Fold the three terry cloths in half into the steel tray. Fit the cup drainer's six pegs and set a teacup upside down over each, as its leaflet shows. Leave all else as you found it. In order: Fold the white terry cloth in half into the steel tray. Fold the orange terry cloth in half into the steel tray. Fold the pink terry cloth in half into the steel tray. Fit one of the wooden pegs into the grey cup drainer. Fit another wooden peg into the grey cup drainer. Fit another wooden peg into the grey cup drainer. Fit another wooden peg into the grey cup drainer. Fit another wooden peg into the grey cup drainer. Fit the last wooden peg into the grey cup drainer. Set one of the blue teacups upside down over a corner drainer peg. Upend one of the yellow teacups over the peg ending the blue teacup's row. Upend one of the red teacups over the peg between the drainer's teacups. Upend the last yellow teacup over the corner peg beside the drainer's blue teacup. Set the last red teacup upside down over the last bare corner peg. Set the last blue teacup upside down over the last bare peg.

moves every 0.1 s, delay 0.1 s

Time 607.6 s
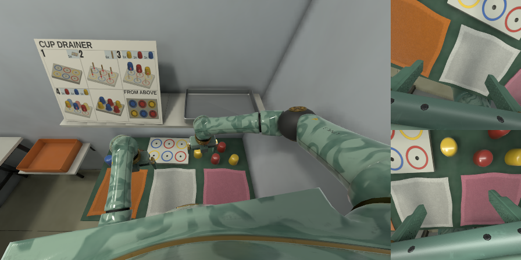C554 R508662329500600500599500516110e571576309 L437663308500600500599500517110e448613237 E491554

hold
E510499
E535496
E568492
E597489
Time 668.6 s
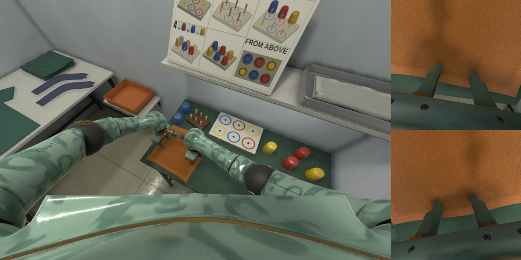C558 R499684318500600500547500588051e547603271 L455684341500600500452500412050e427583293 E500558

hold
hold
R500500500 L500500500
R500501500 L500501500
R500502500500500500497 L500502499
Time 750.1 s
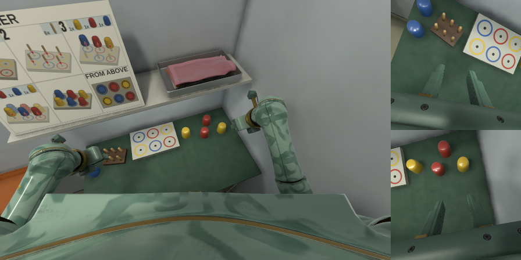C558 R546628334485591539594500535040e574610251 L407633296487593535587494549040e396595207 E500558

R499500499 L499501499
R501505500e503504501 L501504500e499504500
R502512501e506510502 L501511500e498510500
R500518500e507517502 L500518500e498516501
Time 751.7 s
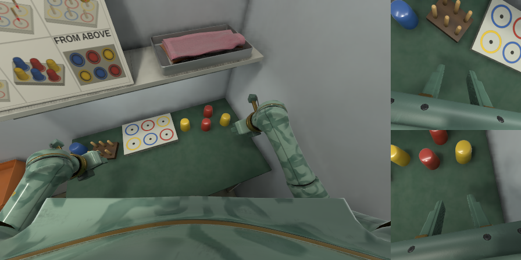C558 R546628331485591540594500535040e584607250 L407633293487593535587493549040e395591204 E500558

hold
R500500499
hold
hold
hold
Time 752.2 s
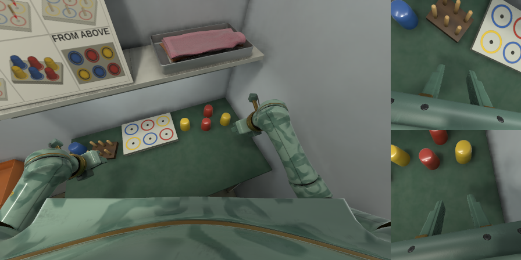C558 R546628331485591540594500535040e586607251 L407633293487593535587493549040e395592204 E500558

hold
R500501499
L500501500
R500501500e505500502
R500501500e506500503 L500501500
R500502500e504501502 L500502500
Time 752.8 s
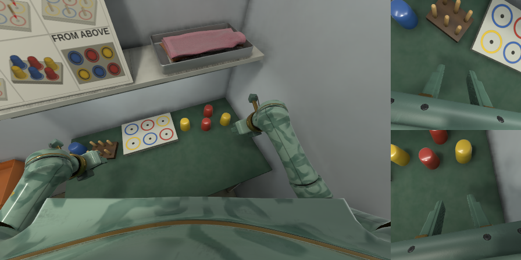C558 R546628331485591540594500535040e587607251 L407633293487593535587493549040e395592204 E500558

R500502500
R500502500 L500502499
R500502500 L500503499
R500503500e504502502 L500503500e499503500
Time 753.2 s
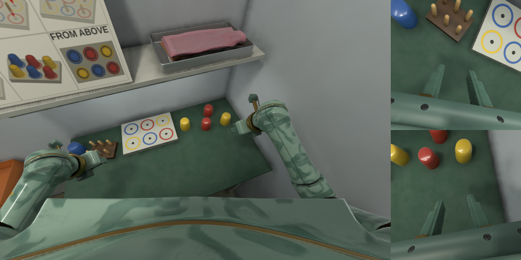C558 R546628331485591540594500535040e588607251 L407633292487593535587493549040e395592204 E500558

R500503500e505503503 L500503500e498504501
R500503500e503504502 L500503500e498504501
R500503500e502503501 L500503500e499503500
R500503499e503503501 L500504499e500503500
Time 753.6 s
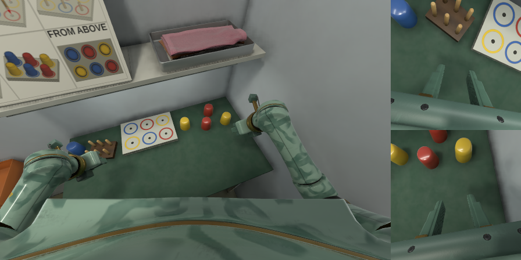C558 R546628330485591540594500535040e589606251 L407633292487593535587493549040e394592204 E500558

R500504500e503503501 L500504500e500503500
R501504500e502503501 L500504500e500504500
R501504500e502503501 L500504500e500504500
R500504500e503503501 L500504500e500504500
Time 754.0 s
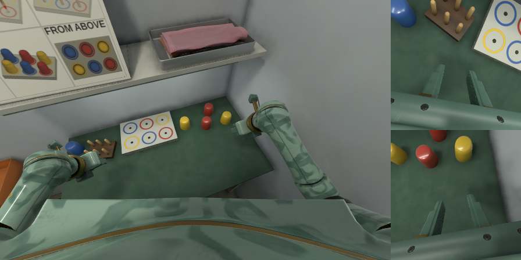C558 R546628330485591540594500535040e590606252 L407633292487593535587493549040e394591203 E500558

R500505500e503504501 L500504500e500504500
R500505500e503504501 L500505500e500504500
R500505499e502504501 L500505499e500504500
R500505499e502504501 L500505499e500505500
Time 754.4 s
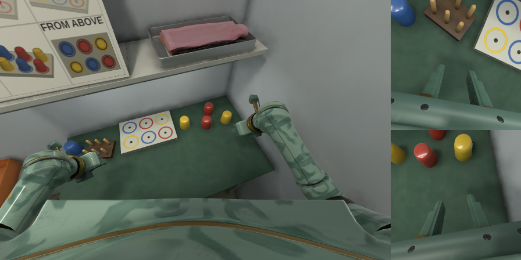C558 R546628329485591540594500535040e592605252 L407633291487593535587493549040e394591203 E500558

R500505500e502504501 L500505500e500505500
R500504500e502504502 L500505500e500505500
R500505500e503504502 L500505500e500505500
R500505500e503504502 L500505500e500505500
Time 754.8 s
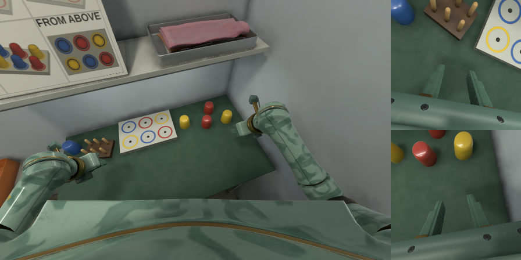C558 R546628329485591540594500535040e593605251 L407633291487593535587494549040e394591202 E500558

R500505500e502504501 L500505500e500505500
R500505500e502504501 L500505500e500505500
R500505500e503504501 L500505500e500505500
R500505500e503504501 L501505500e500505500
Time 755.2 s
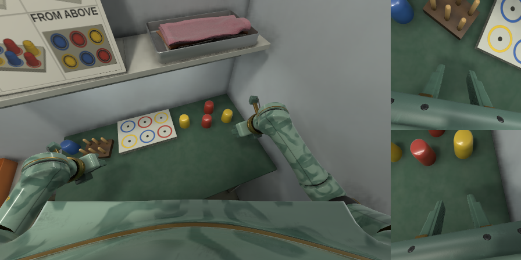C558 R546628328485591540594500535040e594604251 L407633290487593535587493549040e394591202 E500558

R500505499e502504501 L501504500e499504500
R500505499e502504501 L500504500e499504500
R500505500e503504501 L500505500e500505500
R500505500e503504502 L500505500e500505500
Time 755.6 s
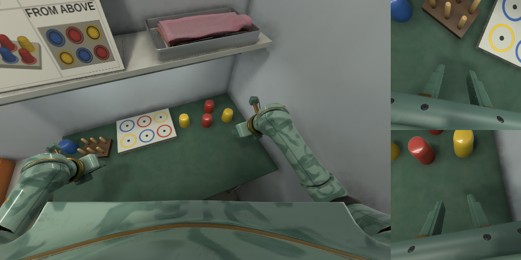C558 R546628328485591540594500535040e595604251 L407633290487593535587493549040e394590201 E500558

R500504500e503504501 L500504500e500504500
R500504500e502503501 L500504499e500504499
R500504500e502503501 L500504499e500504499
R500504499e502503501 L500504500e500504500
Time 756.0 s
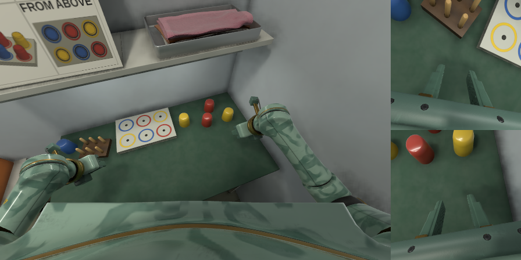C558 R546628327485591540594500535040e596603251 L407633289487593535587493549040e394590200 E500558

R500504499e503503501 L500504500e500504500
R500504500e503503502 L500504500e500504500
R500503500e502502502 L500504500e500503500
R500503500e502502501 L500504500e500503500
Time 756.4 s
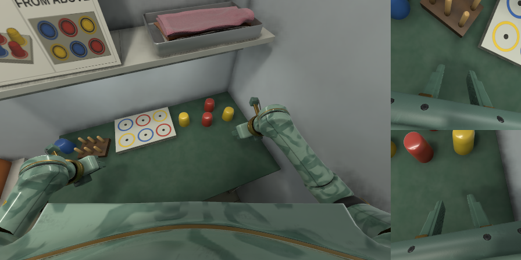C558 R546628326485591540594500535040e597602251 L407633288487593535587493549040e394590200 E500558

R501503500e502502501 L500503500e500503500
R502503501e503502501 L501502500e500503500
R502503501e503501502 L502502500e500502500
R503503502e503501502 Le500502500
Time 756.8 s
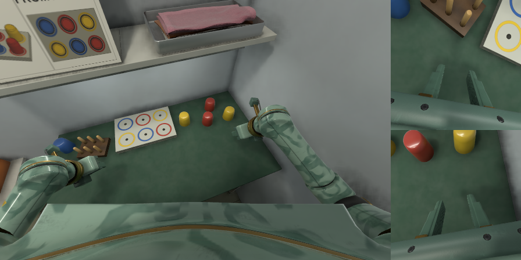C558 R546628326485591540594500535040e599602252 L407633288487593535587493549040e395590200 E500558

R505503503e503500502 L503501502
R505503503e503500501 L503501502
R506503503e503499501 L504501502
R505501503 L505498503
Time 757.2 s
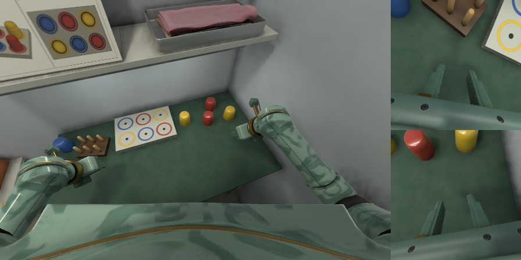C558 R546628326485591540594500535040e600601253 L408633288488593535587493549040e396590200 E500558

hold
R506501504
hold
hold
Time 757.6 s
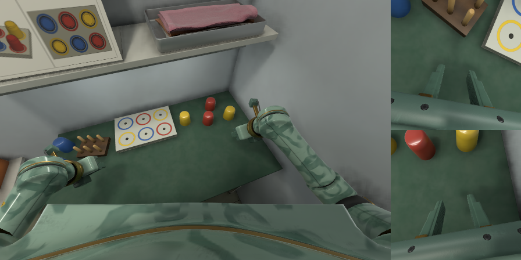C558 R546628326485591540594500535040e600602253 L408633288488593535587493549040e396590201 E500558

R505503503
hold
R506502504499500501500 L505498503
R505502503e496502499
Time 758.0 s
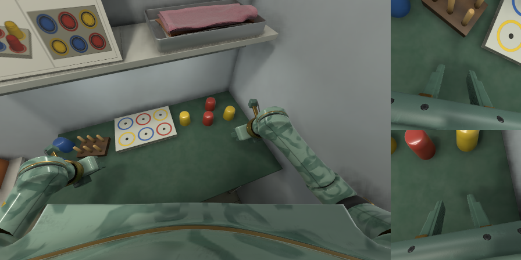C558 R546628325486591540594500535040e600602252 L408633288488593535587493549040e396590200 E500558

R505501504e492505496
R503502502500500500500e491506495
hold
hold
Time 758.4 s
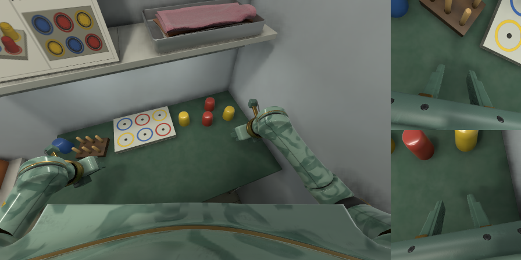C558 R545629325485591539594501535040e598602251 L407633288487593535587493549040e394590199 E500558

hold
hold
hold
R500500500e492505496
R500500500500500500500e478513490
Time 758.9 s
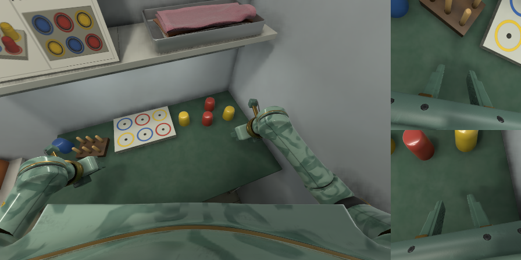C558 R545629325485591539594500535040e597602251 L407633288487593535587493549040e394590199 E500558

Re467518486
Re462518485
Re459515486
Re457512488
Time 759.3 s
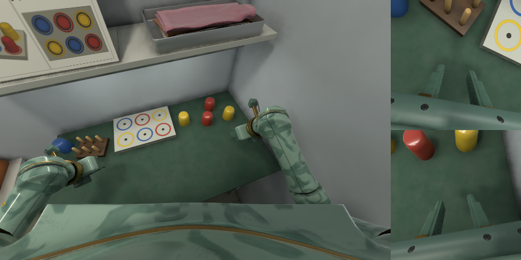C558 R545629325484591539594501535040e585609246 L407633288487593535587493549040e394590199 E500558

Re456510490
Re468506494
hold
hold
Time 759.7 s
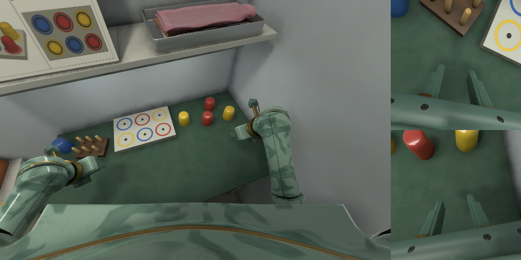C558 R545629325484591539594501535040e568613241 L407633288487593535587493549040e394590199 E500558

L499500502499499499500
L496499506497498498497
L493499510495497498500
L492499512494496497500
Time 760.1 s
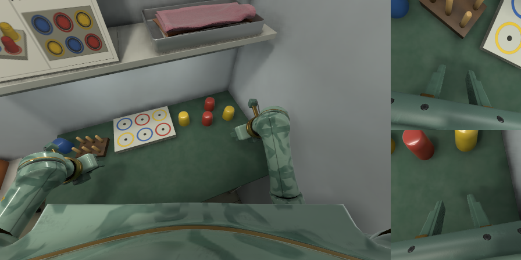C558 R545629325485591539594501535040e568613241 L406633289488594532586493551037e393590202 E500558

L490498515493495496500
L489497518492494495495
L488497519491494495500
L488497519490495495500
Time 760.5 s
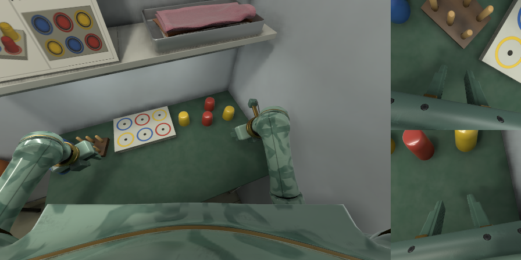C558 R545628325485591539594501535040e568613241 L401632296492598521581494559032e388591214 E500558

L489497518491495495500
L489498517493496496497
L490500516494498497500
L491500515495500498500
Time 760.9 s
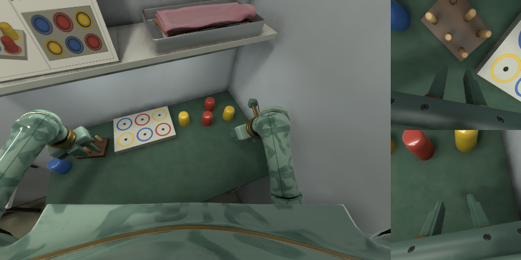C558 R545629325485591539594501535040e568613241 L396631304497600507576497564029e382587229 E500558

L493500512496500499500
L495501510497500499500
L496501507497500499500
L497500505
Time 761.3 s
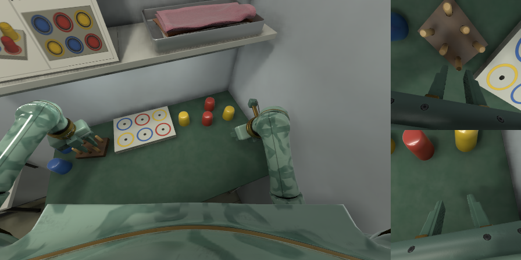C558 R545629325485591539594501535040e568613241 L393632309499600501576500565029e381586237 E500558

hold
hold
L500499500
hold
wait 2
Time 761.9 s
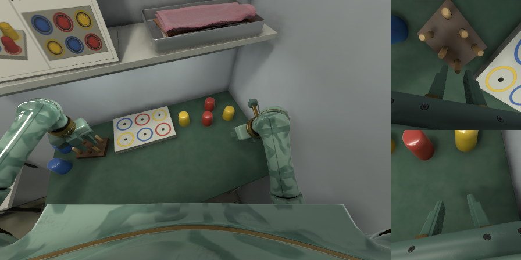C558 R545629325485591539594501535040e568613241 L392632310500600500576500565029e381585239 E500558

L500500500
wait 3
L501502500
L501504501
L502507501
L502510500499501499500e508508500
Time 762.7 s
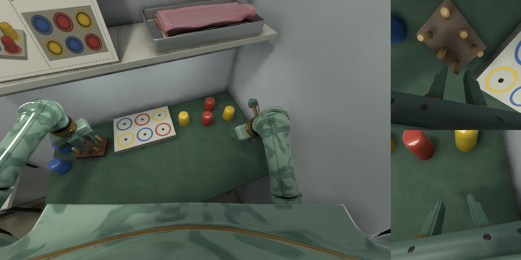C558 R545629325485591539594501535040e568613241 L393633311500600500576500565029e381586240 E500558

L501512500
L501513500500500500500
L501515500
L501514500
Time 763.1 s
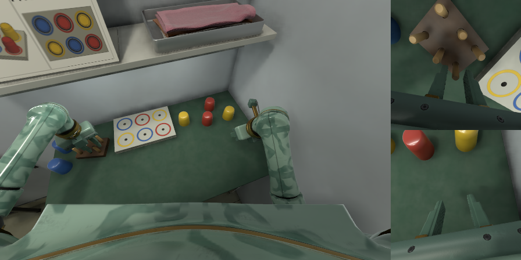C558 R545629325485591539594501535040e568613241 L393638311501600499577500564029e385589240 E500558

L500511499
L500508499
hold
hold
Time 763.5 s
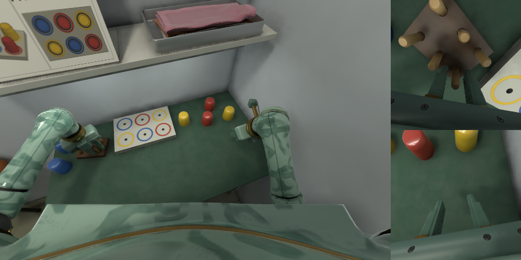C558 R545629325485591539594501535040e568613241 L393643311501600499577500564029e387592239 E500558

hold
L500500500500500500471
hold
hold
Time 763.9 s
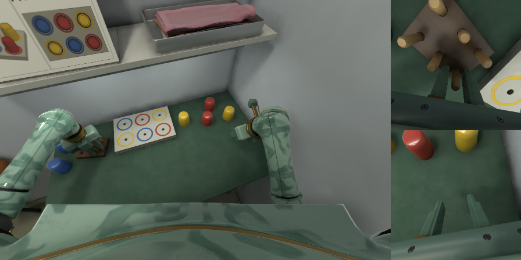C558 R545629325485591539594501535040e568613241 L393644311500600499577500564011e387592239 E500558

hold
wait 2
L500497500
L500495500
L500493500
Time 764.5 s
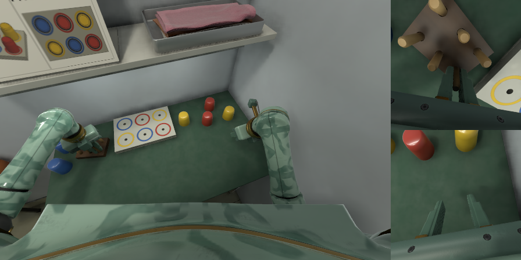C558 R545629325485591539594501535040e568613241 L393643311501600499577500564011e387592239 E500558

L500492499
L500489499
L501488500e497497501
L502488502
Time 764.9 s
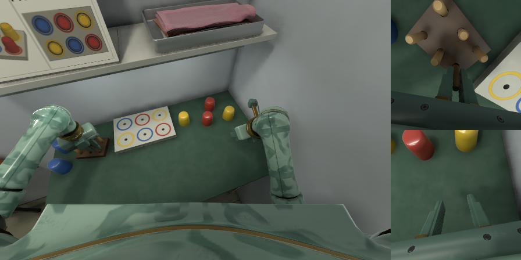C558 R545629325485591539594501535040e568613241 L393639311500600500577500564011e385590239 E500558

L504489504
L508490507
L513492510
L519494515
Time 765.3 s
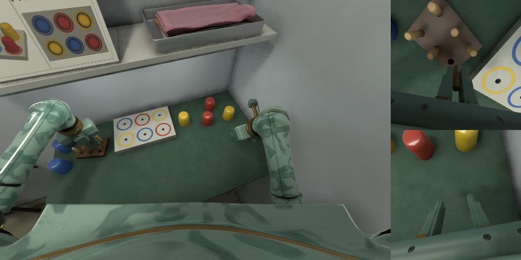C558 R545629325485591539594501535040e568613241 L396635313500600499577500564011e384588242 E500558

L523497519
L525498521
L528499523501500500500e519509525
L529499523e521509525
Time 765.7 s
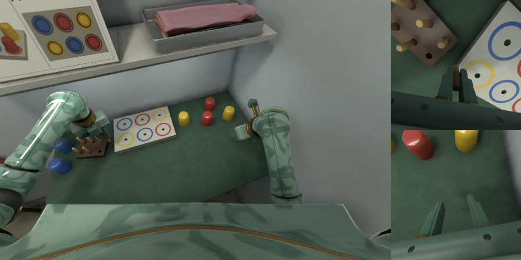C558 R545629325485591539594501535040e568613241 L406633322500600499576500564011e388589251 E500558

L529499523e521506526
L529499523e521503526
L529499523e522502525
L529499523e524502524
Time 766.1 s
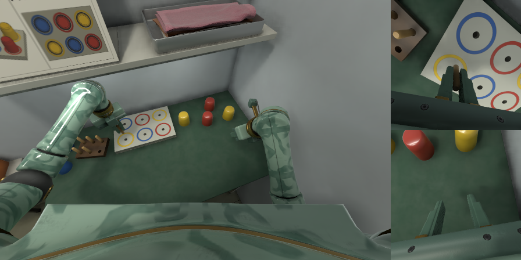C558 R545629325485591539594501535040e568613241 L418633332500600499576500564011e397592263 E500558

L529499523
L528499523
L528499523
L528499523
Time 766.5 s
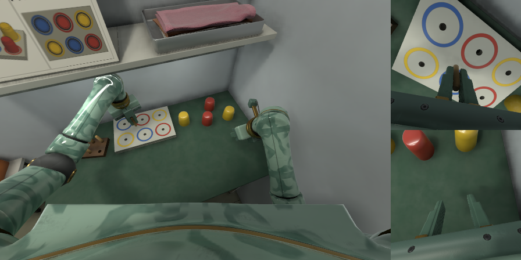C558 R545629325485591539594501535040e568613241 L431634342500600499576500565011e408592274 E500558

L529498523501501500500
L529499523
L528499522
L525500521
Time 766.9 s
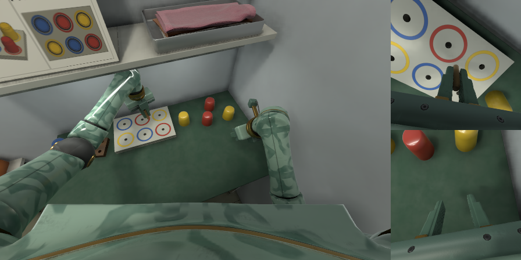C558 R545629325485591539594501535040e568613241 L443633353500600499577500564011e419589284 E500558

L522501519
L518501515
L514501511
L509502507501500500500
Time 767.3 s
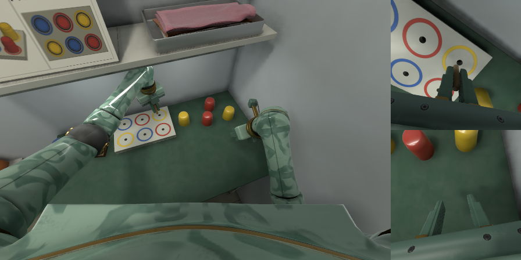C558 R545629325485591539594501535040e568613241 L452634360500600499577500564011e429584292 E500558

L504502504
hold
L501500500
hold
